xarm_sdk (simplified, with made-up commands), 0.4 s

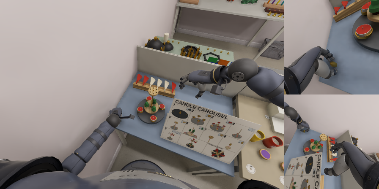R 479 -183 1117, 0 0 -100, 64 77 0, 65, tips 14 6 124, 24 87 125, 6 86 125, -10 40 66, -21 39 59. L 454 196 782, 0 0 -100, -96 -27 0, 32, tips 15 -23 124, 24 -70 125, 6 -70 125, -10 -40 66, -21 -39 59. Base. Head 6 55. Camera 122 7 1575, 57 6 -82, 10 -100 0
right.set_servo_cartesian([478.7, -183.5, 1116.7, -179.9, 0.1, 140.2])
right.set_gripper_position(578)
right.move_thumb(14.5, 6.3, 124.1)
right.move_index(23.8, 86.7, 125.1)
right.move_middle(6.1, 86.4, 125.0)
right.move_ring(-9.6, 40.4, 66.3)
right.move_little(-21.5, 39.3, 59.2)
left.set_servo_cartesian([454.3, 196.0, 781.7, -180.0, 0.0, -74.6])
left.set_gripper_position(283)
left.move_thumb(15.2, -23.3, 124.3)
left.move_index(23.7, -70.4, 125.3)
left.move_middle(6.0, -70.2, 125.1)
left.move_ring(-10.4, -40.2, 65.7)
left.move_little(-21.1, -38.8, 59.4)
base.move(0.0, 0.0, 0.0)
head.move(5.6, 55.4)

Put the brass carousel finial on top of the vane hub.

right.set_servo_cartesian([478.7, -183.6, 1116.6, -179.9, 0.1, 140.2])
right.set_gripper_position(583)
right.move_thumb(14.5, 6.1, 124.1)
right.move_middle(6.1, 86.3, 125.0)
right.move_ring(-9.6, 40.4, 65.5)
right.move_little(-21.0, 39.1, 59.2)
left.set_servo_cartesian([454.5, 196.1, 781.6, -180.0, 0.1, -74.6])
left.set_gripper_position(197)
left.move_thumb(15.2, -27.8, 124.3)
left.move_index(23.7, -64.9, 125.3)
left.move_middle(6.0, -65.2, 125.1)
left.move_ring(-10.5, -40.3, 65.7)
left.move_little(-20.6, -38.8, 59.5)
base.move(-0.1, 0.0, 0.0)
head.move(5.5, 55.4)
